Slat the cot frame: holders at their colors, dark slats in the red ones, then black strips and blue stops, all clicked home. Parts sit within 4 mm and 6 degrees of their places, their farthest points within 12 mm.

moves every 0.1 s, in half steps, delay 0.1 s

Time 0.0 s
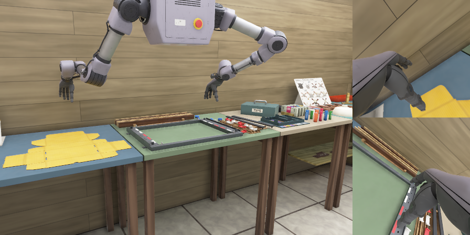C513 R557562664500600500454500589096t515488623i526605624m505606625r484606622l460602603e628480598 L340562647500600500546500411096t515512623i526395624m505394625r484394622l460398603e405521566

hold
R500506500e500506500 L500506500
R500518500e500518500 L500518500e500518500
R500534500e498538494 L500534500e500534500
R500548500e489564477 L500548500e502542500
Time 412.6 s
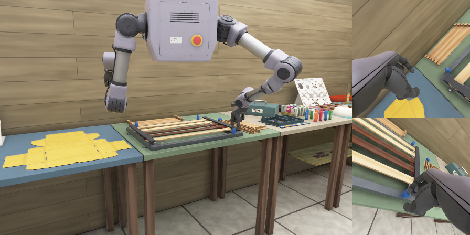C513 R589598624501600496481504598015t515523624i522564624m505543574r489540566l473537559e619512535 L409551641500600501522500403026t515482624i523425625m505457574r489460566l473462559e430551555

R503474514494508494500i502519503
R503474548499516488500i501515501
R504484574501524480500i499494499
R498498580501530478500i499487498
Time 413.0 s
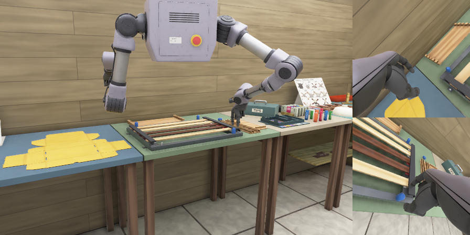C513 R590594630506600494490507599026t515523624i524584628m505543574r489540566l473537559e622511539 L408550640500600501522500403026t515482624i523425625m505457574r489460566l473462559e430551555

R496500582501532476500i499488498
R500500582501530476500
R498500586501532476500
R498500586501532476500i500499500
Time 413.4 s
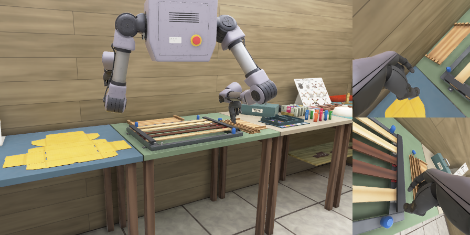C513 R590594647520598492513506599019t515523624i523571626m505543574r489540566l473537559e599537546 L408550640500600501523501403026t515482624i523425625m505457574r489460566l473462559e430551555

R498502584501532476500
R498502584501532476500
R500502584501532476500
R498504584501530476500
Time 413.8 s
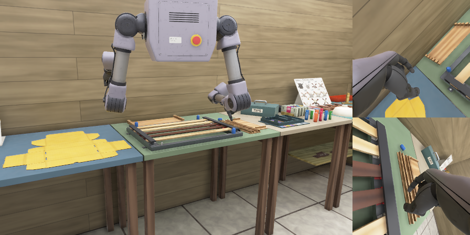C513 R590594664532594486536501593018t515523624i523570626m505543574r489540566l473537559e577550565 L408550640500600501523501403026t515482624i523425625m505457574r489460566l473462559e430551555

R498510586503530474500
R498516586503532474500
R500520582503530478500
R499518564501522482500
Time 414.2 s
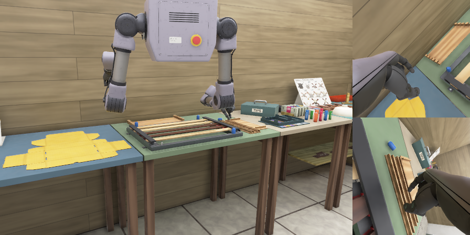C513 R590596682544587478556492583018t515523624i523570626m505543574r489540566l473537559e563552588 L408550640500600501523501403026t515482624i523425625m505457574r489460566l473462559e430551555

R500514542501514488500
R499508518500508494500
hold
R500500500
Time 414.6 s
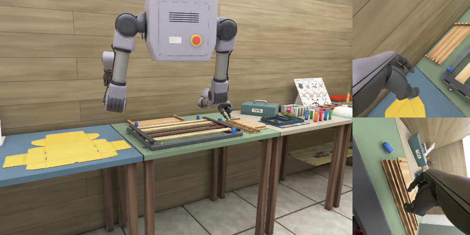C513 R590598689548584474563488577018t515523624i523570626m505543574r489540566l473537559e557548602 L408550640500600501522500403026t515482624i523425625m505457574r489460566l473462559e430551555

hold
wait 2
B502497504
B506486515
R502500502 B513472529
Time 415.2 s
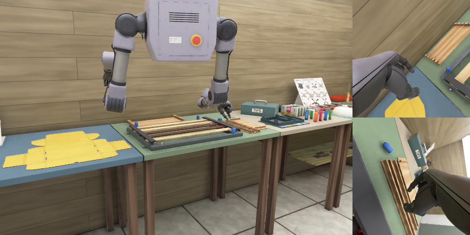C513 R590598690548584474563488577018t515523624i523570626m505543574r489540566l473537559e557548603 L408550640500600500523500403026t515482624i523425625m505457574r489460566l473462559e430551555

B519459543
B524451552
B525447556
B524450552
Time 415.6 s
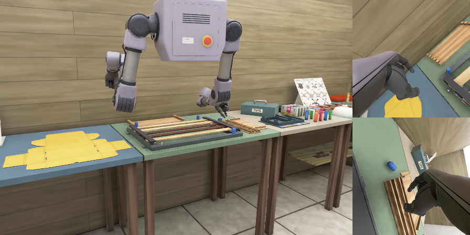C513 R587599709551584480553488584018t515523624i523570626m505543574r489540566l473537559e564548619 L411550639500600501534500406026t515482624i523425625m505457574r489460566l473462559e443551557

B520457546
B514469533
B508483518
hold
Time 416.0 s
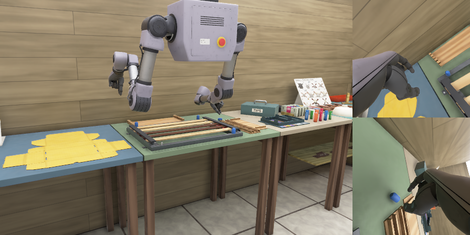C513 R581598732553584487542488590018t515523624i523570626m505543574r489540566l473537559e571548640 L417550639500600501546501411026t515482624i523425625m505457574r489460566l473462559e459551562

hold
hold
hold
hold
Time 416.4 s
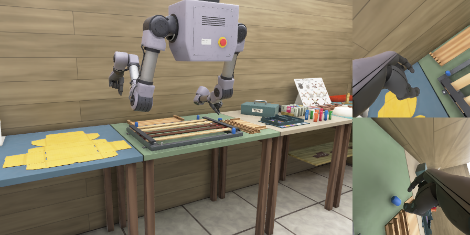C513 R581598733553584487541488590018t515523624i523570626m505543574r489540566l473537559e571548641 L417550639500600500547500412026t515482624i523425625m505457574r489460566l473462559e460551562

hold
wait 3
R500508498
R502518498
R504532496
